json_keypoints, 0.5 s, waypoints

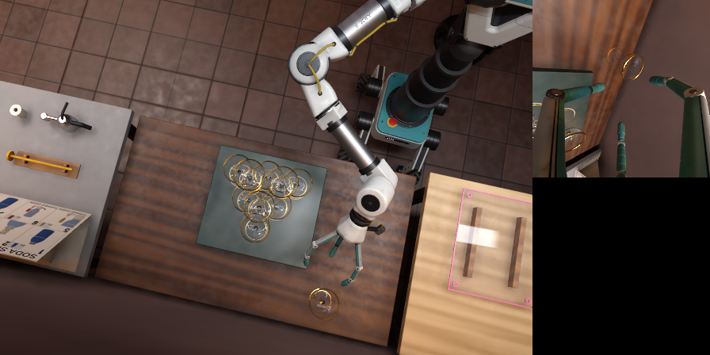R 767 -240 215, 66 -14 -74, 73 -15 67, 105, tips 0 -43 200, 59 33 199, -58 33 199. Base. Camera 780 -413 1517, -16 -5 -99, -28 96 -1
{"arm": {"points": [688.3, -224.0, 304.1, 721.4, -231.0, 173.1, 812.4, -249.4, 256.7], "thumb": [0.0, -42.6, 199.5], "index": [58.6, 33.2, 199.5], "middle": [-57.7, 33.1, 199.3]}, "base": [0.0, 0.0, 0.000]}

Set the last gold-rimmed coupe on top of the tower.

{"arm": {"points": [769.3, -206.7, 240.3, 804.4, -206.5, 109.8, 896.3, -207.6, 193.8], "thumb": [0.0, -42.9, 200.0], "index": [59.2, 33.5, 199.2], "middle": [-57.6, 33.1, 199.4]}, "base": [0.0, 0.1, 0.000]}
